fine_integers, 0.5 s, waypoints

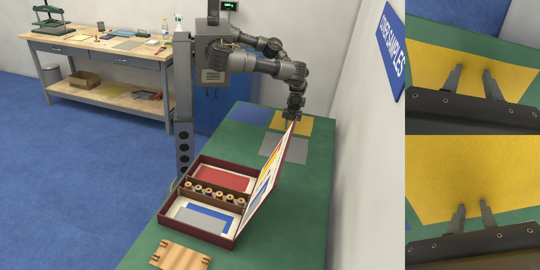R 531 -60 813, 0 0 -100, 92 -40 0, 30. L 608 113 813, 0 0 -100, 92 -40 0, 42. Base. Camera -42 -1530 1752, 2 83 -56, 100 -2 0
53103,-5976,81347,-26252,-17183,3,2957,60848,11328,81326,26287,17156,-2,4197,0,0,0

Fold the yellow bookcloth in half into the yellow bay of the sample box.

53109,-5971,81113,-26252,-17182,6,0,60787,11312,81094,26293,17144,12,924,-5,0,0
